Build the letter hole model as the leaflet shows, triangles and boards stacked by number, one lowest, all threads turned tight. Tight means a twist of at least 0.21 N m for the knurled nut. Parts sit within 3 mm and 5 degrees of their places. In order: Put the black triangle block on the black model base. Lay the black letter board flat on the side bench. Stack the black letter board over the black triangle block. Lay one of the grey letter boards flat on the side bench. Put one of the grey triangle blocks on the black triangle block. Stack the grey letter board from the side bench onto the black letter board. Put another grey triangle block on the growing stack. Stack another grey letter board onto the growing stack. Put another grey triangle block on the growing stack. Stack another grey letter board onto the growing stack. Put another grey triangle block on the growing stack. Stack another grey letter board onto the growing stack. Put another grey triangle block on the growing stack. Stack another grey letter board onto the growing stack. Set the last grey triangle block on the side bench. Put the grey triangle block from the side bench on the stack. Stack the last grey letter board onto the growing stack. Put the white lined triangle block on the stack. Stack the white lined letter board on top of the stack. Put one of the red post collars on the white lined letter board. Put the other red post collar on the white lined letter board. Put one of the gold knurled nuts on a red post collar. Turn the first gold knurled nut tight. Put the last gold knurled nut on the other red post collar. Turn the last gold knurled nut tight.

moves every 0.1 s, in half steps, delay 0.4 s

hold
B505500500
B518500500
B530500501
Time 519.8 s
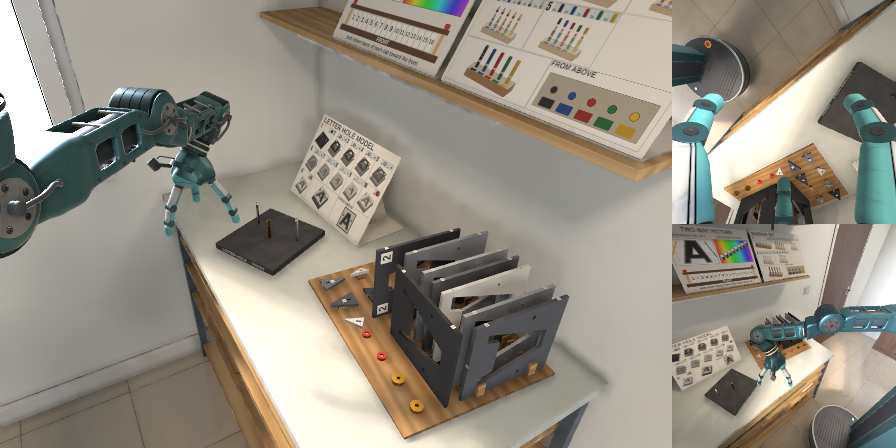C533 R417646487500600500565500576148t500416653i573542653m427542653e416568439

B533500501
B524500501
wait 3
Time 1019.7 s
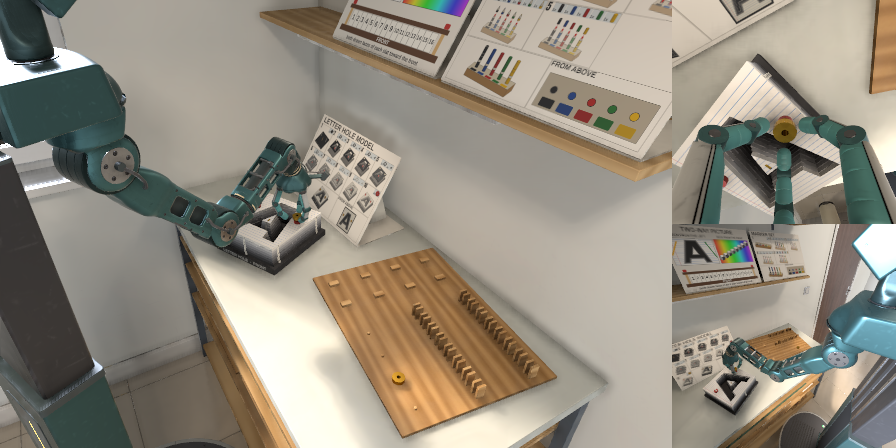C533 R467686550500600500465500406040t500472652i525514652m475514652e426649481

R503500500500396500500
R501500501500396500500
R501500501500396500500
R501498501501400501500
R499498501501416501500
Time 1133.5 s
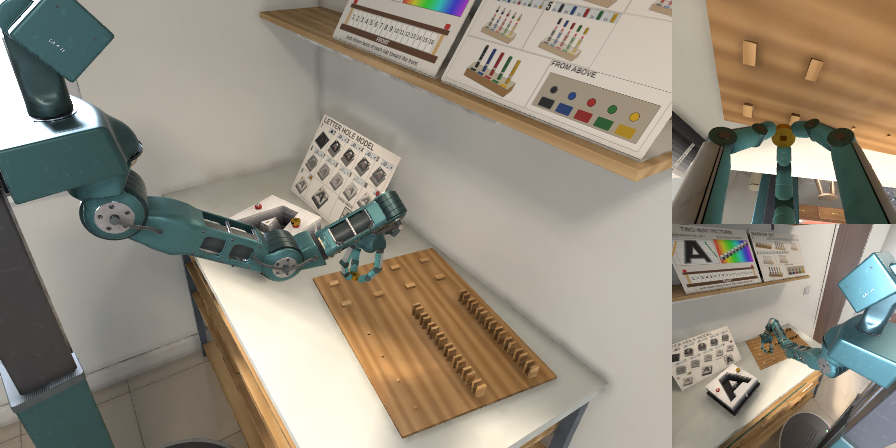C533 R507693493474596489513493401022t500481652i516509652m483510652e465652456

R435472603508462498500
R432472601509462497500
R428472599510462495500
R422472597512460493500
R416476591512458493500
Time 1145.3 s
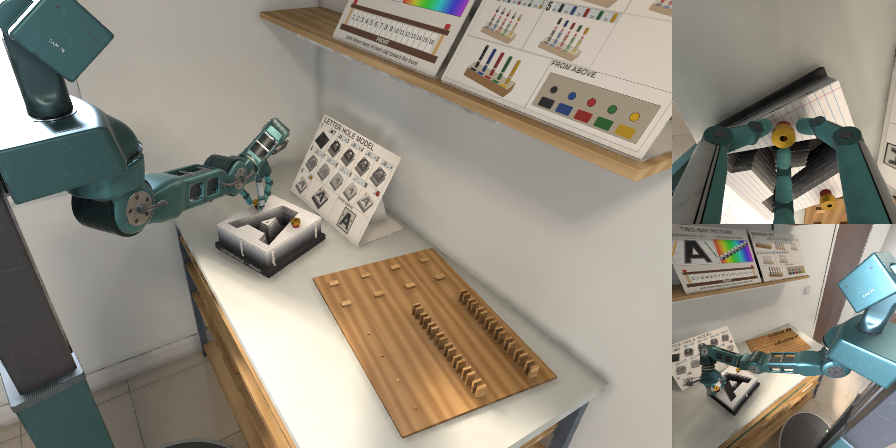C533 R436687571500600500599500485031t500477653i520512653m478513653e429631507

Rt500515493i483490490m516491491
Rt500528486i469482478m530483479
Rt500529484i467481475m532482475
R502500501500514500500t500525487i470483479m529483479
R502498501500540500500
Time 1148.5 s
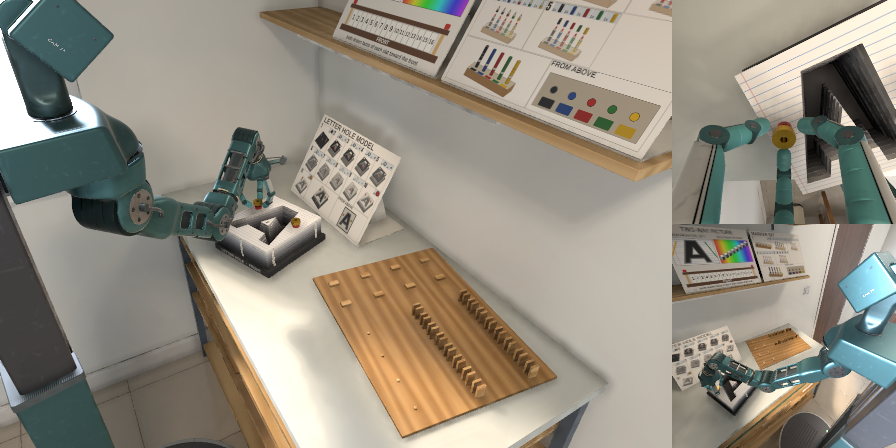C533 R437687571500600500494500400040t500472652i524514653m475514652e418657496

R503500499500438500500
R502498501500422500500
R500498500500416500500
R500500500500414500500
R500500500499414502500
R502498501499416502500
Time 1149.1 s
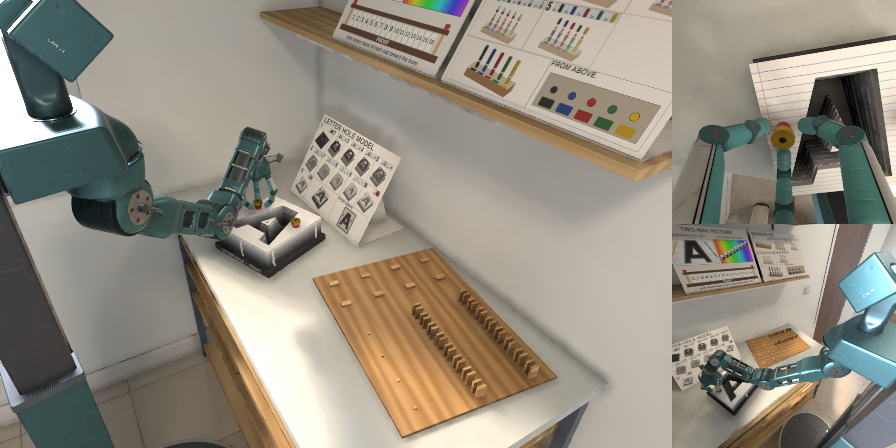C533 R437687571501600500527500404040t500472652i524514653m475514652e420656497

R502498501502420501500
R500500500502428501500
R500500500500448500500
R500498500500474500500
R500500500
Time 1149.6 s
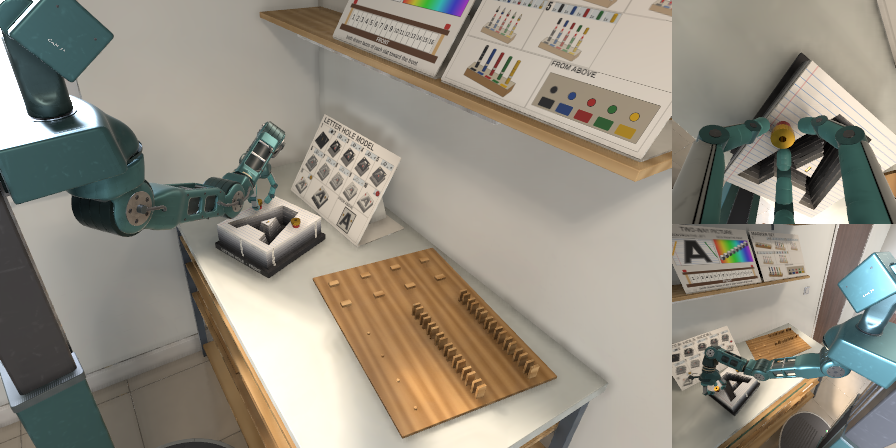C533 R437687571500600500588500452040t500472652i524514653m475514652e427644502

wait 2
Rt500505500i495497500m503498500
hold
Rt500505500m503498500
Rt500505500i495497500m503498501
Rt500505500i495497500m503498501
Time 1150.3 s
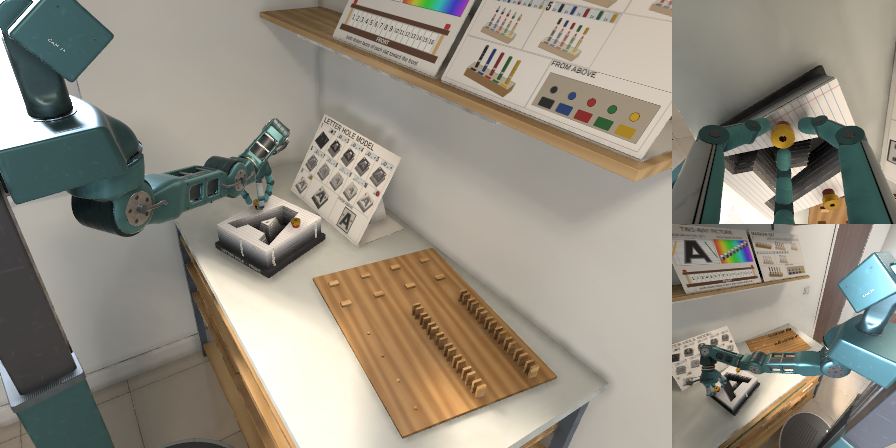C533 R437687571500600500598500482040t500472652i524514653m475514652e429632507

Rt500499500i495497500m504498500
Rt500499500i499500500m505497500
Rm505497499
Rt500502499i497498498m501499499
Rt500514494i482490490m515491491
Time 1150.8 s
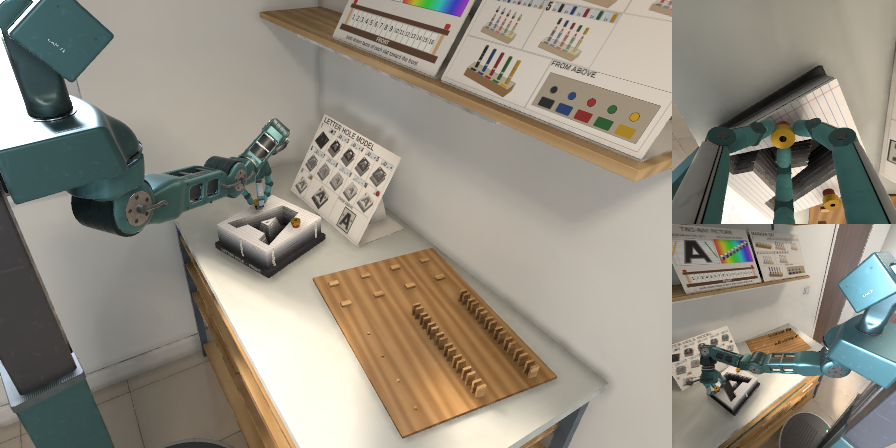C533 R437687571500600500598500482027t500478653i518510653m480512653e429632507

Rt500523489i472484481m525486483
Rt500525487i469482478m529483480
R500498500500514500500
R500498500500540500500
R500498500500564500500
R500498500500578500500
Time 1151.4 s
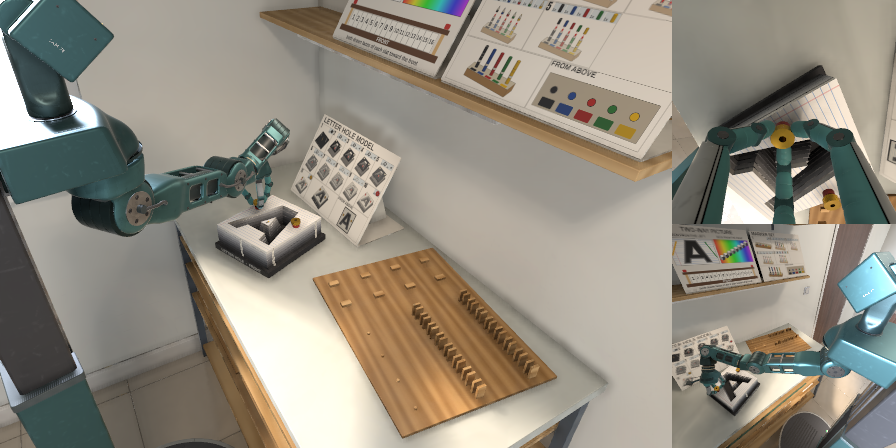C533 R437687571500600500598500481022t500479652i515509652m484509652e429632507

R500498500500584500500
R500498500501586498500
R500498500501586498500
R500498500500586500500
R501498503500582500500
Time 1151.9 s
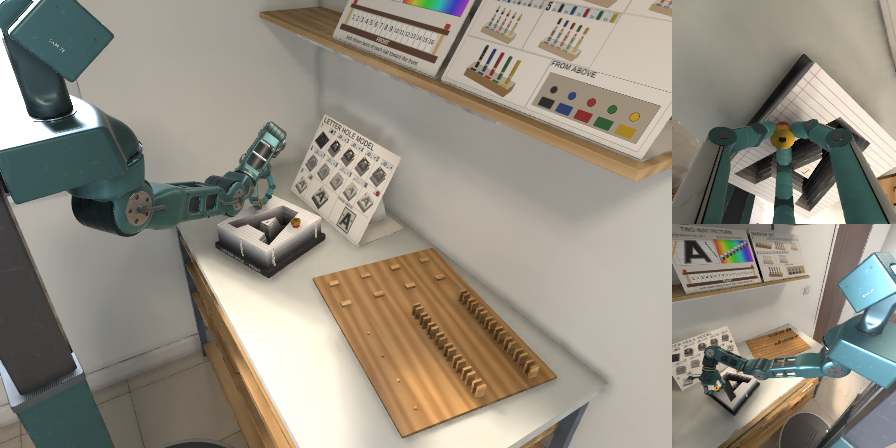C533 R437687571500600500578500437021t500480652i515509652m484509652e426648500

R501498503500572500500
R501498503501552498500t500526485i467481475m532482476
R501498503501524498500t500529482i464479470m535480471
Rt500532480i461478466m538478467
R501498503500500500500t500531480
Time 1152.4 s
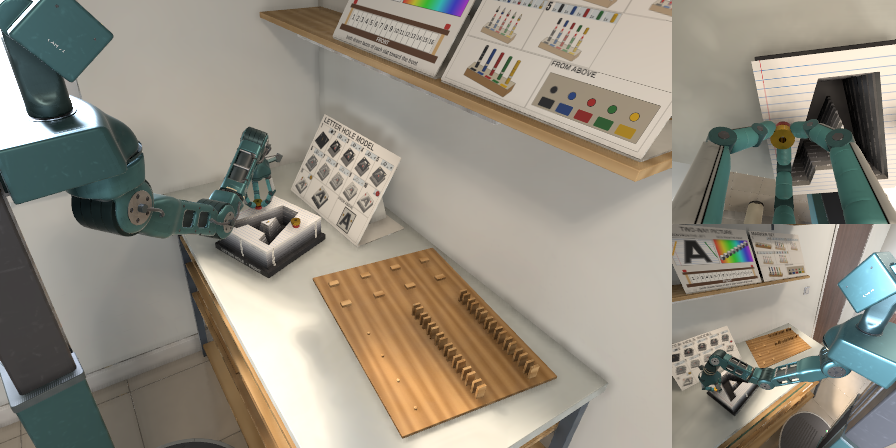C533 R437687571500600500511500401021t500480652i515509652m484509652e419657496

hold
hold
Rt500517492i478487486m522488487
Rt500500501i499500500m501500500
Rt500499500i501500500m499500500
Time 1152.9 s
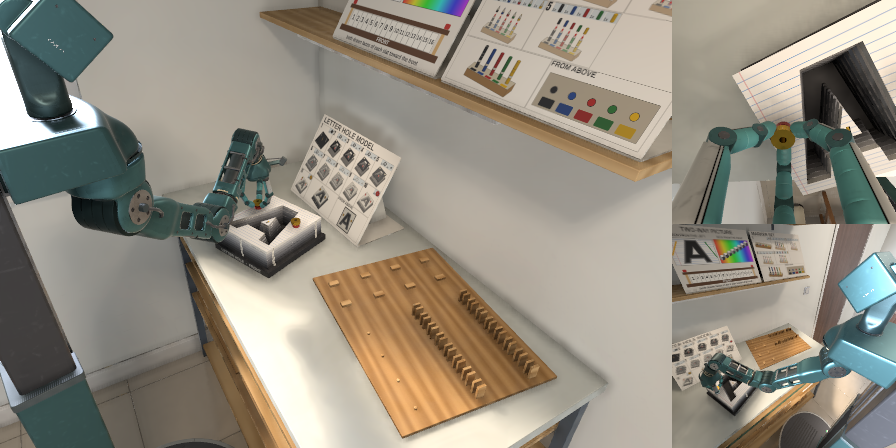C533 R436687571500600500494500400020t500481651i515509652m484509652e418658496

Rt500499500i501500500m499500500
R502500501t500498499i501500499m499500499
Rt500497499i501501499m499500499
Rt500494500i508504499m495503499
Ri507504500m494503500
hold
Rt500498501m498501501
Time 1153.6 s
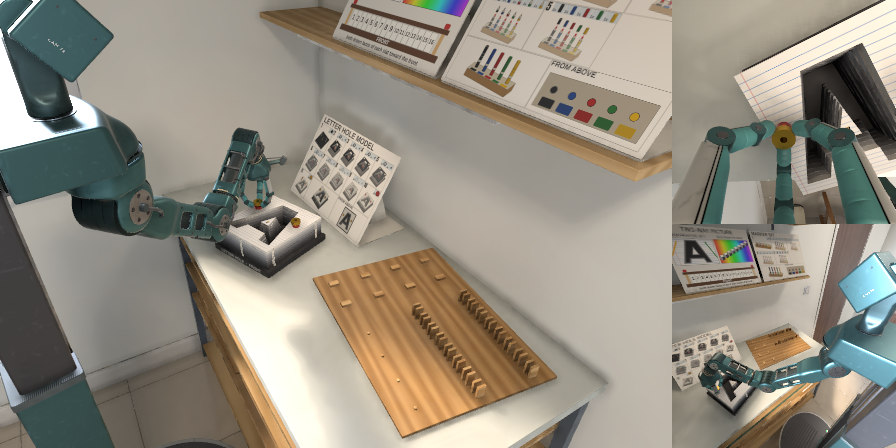C533 R437687571500600501494501400027t500478652i517510652m480511652e418657496

R500500500500486500500
R500500500500460500500
R501500498500438500500
R501500498500422500500
R500500500499416502500
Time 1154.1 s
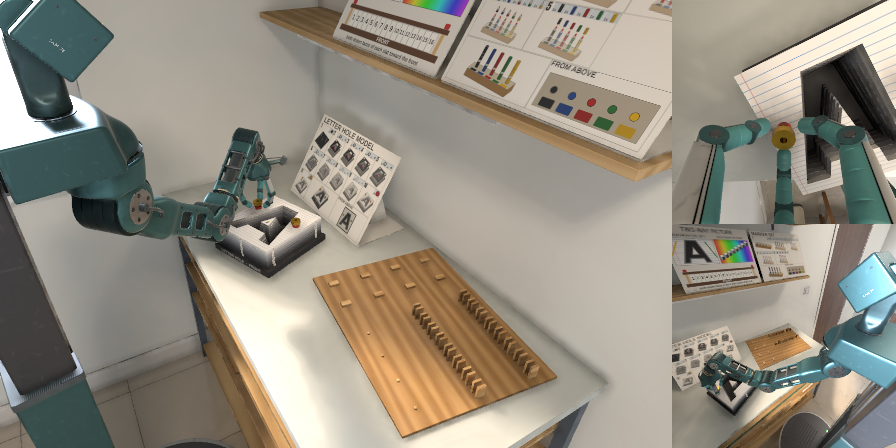C533 R437687571500600500494500400040t500472652i524514652m475514652e418657496

R502500501499414502500
R500498500500414500500
R500498500500414500500
R500500500500420500500
R502500501502428501500
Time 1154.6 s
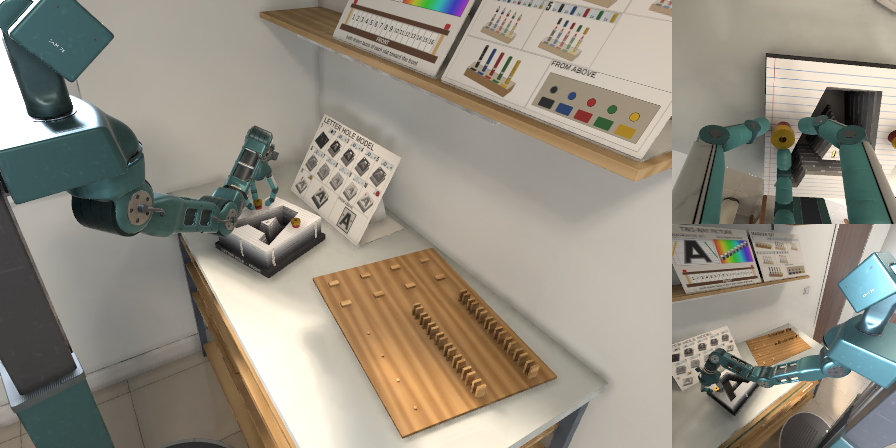C533 R437687571500600500549500413041t500472653i524514652m475514653e423653498

R502500501502448501500
R500498500500476500500
hold
hold
hold
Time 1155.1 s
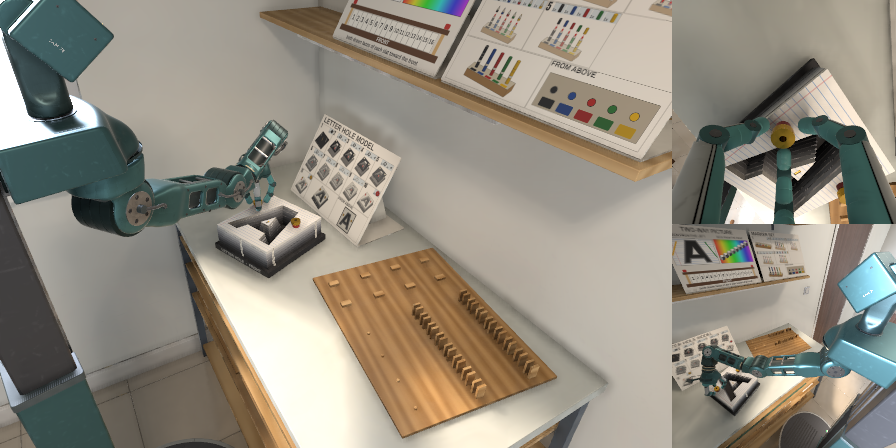C533 R437687571500600500596500471041t500472653i524514652m475514653e428636505

R500500500500500500500t500506500i496498501m505497500
hold
Rt500506500i496498500m505497500
Rt500506500i495497500m505497500
Rt500503500i495497500m505497500
Rt500500499i495497500m505497500
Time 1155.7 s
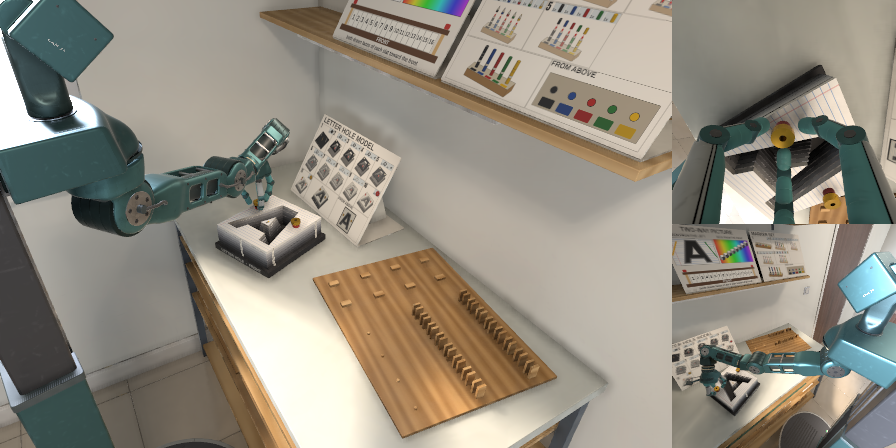C533 R437687571500600500598500481039t500473653i524514652m476514653e429632507

Rm501499499
Rt500516494i484491491m517490491
Rt500528486i471483479m530483479
Ri471483478m530482478
R502500501500514500500t500526486
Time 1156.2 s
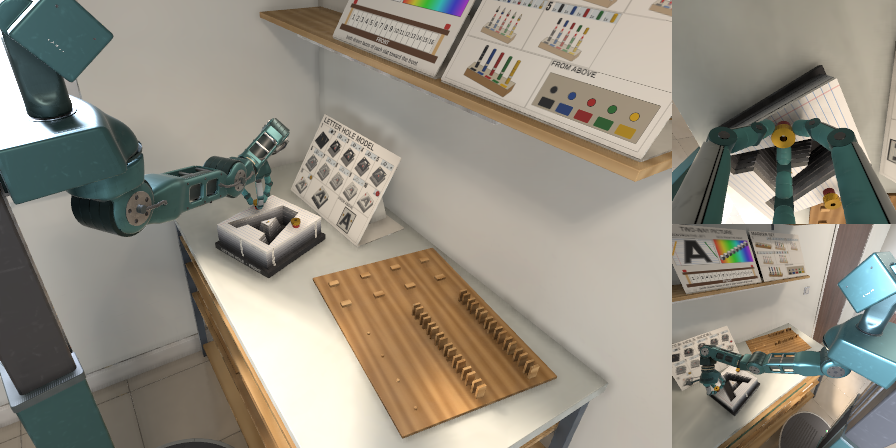C533 R437687571500600500598500481026t500478653i518510653m482510654e429632507

R503498499500540500500
R503498499500564500500i472484480
R502498501500578500500t500528484i469482476m532481475
R500498500501584498500t500531481i466480472m536479471
R500498500501586498500t500528484i469482476m533480475
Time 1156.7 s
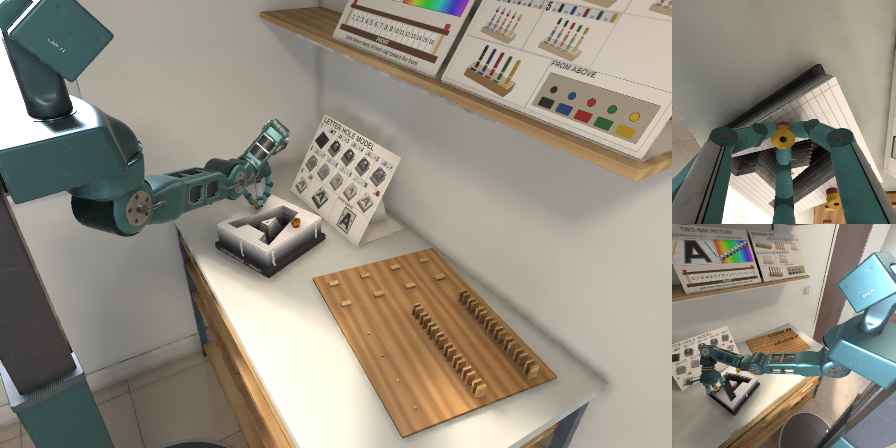C533 R437687571500600500595500469021t500480652i516509652m484509652e428637505

R502498501501586498500t500530482i467481474m534480473
R502498501500586500500t500525486i472483480m529482479
R502498501500582500500t500526485i471482478m531481477
R502498501501574498500t500528484i469481476m533480475
R502498501501552498500t500531481i466480471m536478470
